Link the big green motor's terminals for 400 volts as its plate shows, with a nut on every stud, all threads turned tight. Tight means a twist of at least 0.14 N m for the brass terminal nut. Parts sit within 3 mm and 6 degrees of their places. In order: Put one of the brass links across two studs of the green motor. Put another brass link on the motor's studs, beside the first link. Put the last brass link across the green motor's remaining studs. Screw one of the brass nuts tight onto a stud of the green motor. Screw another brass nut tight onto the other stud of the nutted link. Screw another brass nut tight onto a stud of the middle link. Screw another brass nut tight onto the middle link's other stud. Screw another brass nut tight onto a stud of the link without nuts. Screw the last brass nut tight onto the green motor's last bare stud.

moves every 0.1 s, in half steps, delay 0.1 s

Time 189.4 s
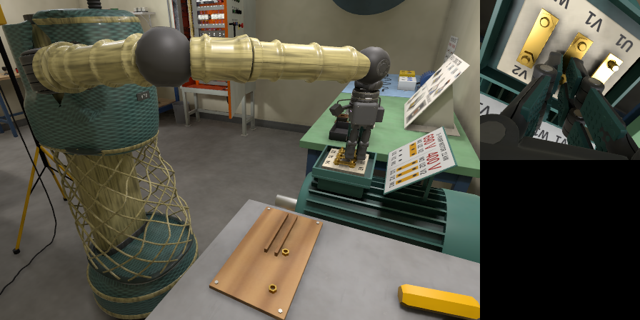C526 R573582428500600500542500591008e457513399

R500498500500600498500
R500498500498600500500
R500498500500598500500
R500498500500598498500
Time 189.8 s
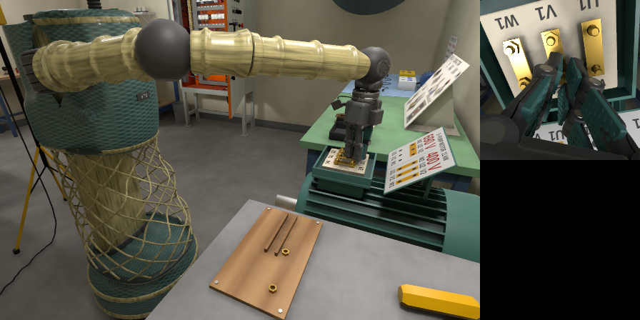C526 R573582428500600500593500537008e457510400

R500498500498600498500
R500498500498600500500
R500498500500598500500
R500498500500598498500
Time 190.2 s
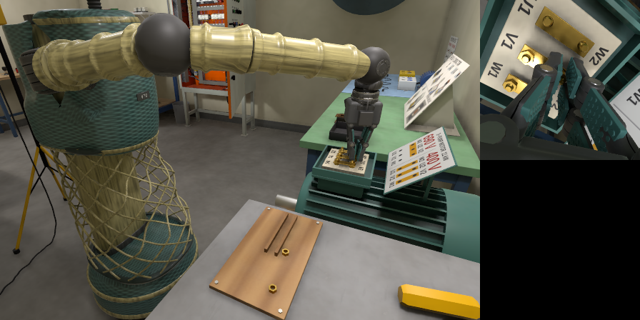C526 R573582428500600500593500462008e457507401

R500498500500598498500
R500498500500600500500
R500498500500600500500
R500498500498602500500
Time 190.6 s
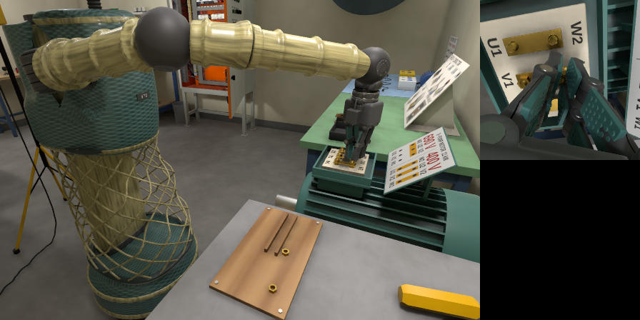C526 R573582428500600500541500409008e458505402

R500498500498602498500
R500498500500604498500
R500498498500604500500
R500498498500604500500
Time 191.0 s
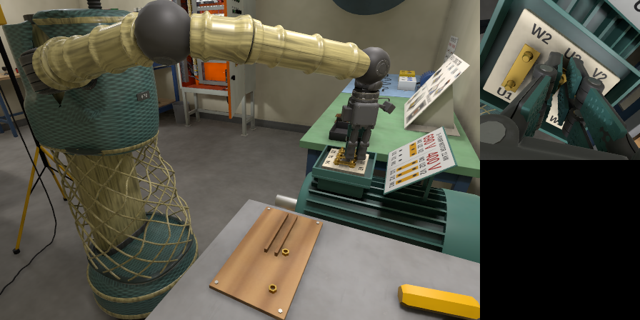C526 R573582428500600500463500407008e458502403

R500498500498604500500
R500498500498604500500e500474514
R500498500498604498500
R500498500498604498500
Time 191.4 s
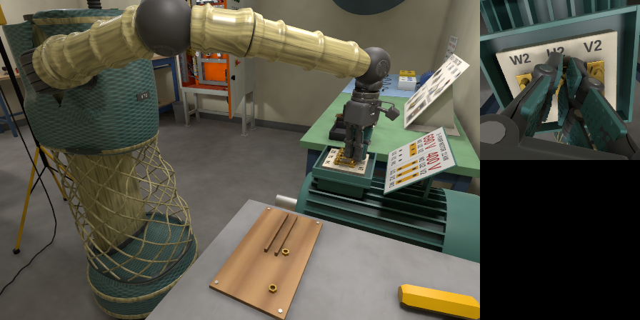C526 R573582429500600500408500461008e458497406

R500498498500604500500
R500498498500604500500
R500498498498598500500
R500496500498580500500
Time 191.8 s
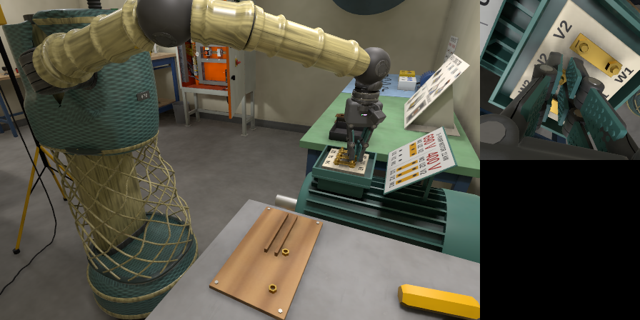C526 R573582429500600500407500538008e459493408

R500496500498554500510
R500496498498528500509
hold
R500502502500500500500
